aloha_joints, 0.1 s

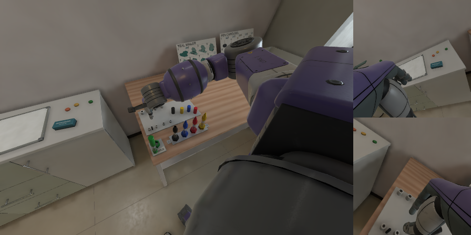R joints 97 59 -104 119 34 -73 98, 473 -237 137, 2 2 -100, 93 -38 2, 9, tips 15 29 125, 15 64 126, 6 43 74, -10 40 66. L joints 95 60 -38 117 73 -106 44, 447 265 445, 0 0 -100, -100 0 0, 96, tips 15 12 123, 21 -106 124, 4 -106 125, -13 -107 122. Torso joints 498. Base. Head -45 50. Camera 103 -54 579, 45 -45 -77, -71 -71 0
[1.663, 1.049, -0.668, 2.044, 1.277, -1.850, 0.772, 1.00, 0.015, 0.012, 0.123, 0.021, -0.106, 0.124, 0.004, -0.106, 0.125, -0.013, -0.107, 0.122, 1.688, 1.031, -1.819, 2.082, 0.595, -1.273, 1.713, 0.09, 0.015, 0.029, 0.125, 0.015, 0.064, 0.126, 0.006, 0.043, 0.074, -0.010, 0.040, 0.066, 0.498, 0.000, 0.000, 0.000, -0.785, 0.873]

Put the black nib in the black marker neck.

[1.665, 1.048, -0.666, 2.044, 1.278, -1.851, 0.773, 1.00, 0.015, 0.012, 0.123, 0.021, -0.106, 0.124, 0.004, -0.106, 0.125, -0.013, -0.107, 0.122, 1.616, 0.941, -1.841, 1.979, 0.548, -1.276, 1.799, 0.09, 0.014, 0.029, 0.125, 0.015, 0.064, 0.126, 0.006, 0.043, 0.074, -0.010, 0.040, 0.066, 0.497, 0.000, 0.000, 0.000, -0.785, 0.873]
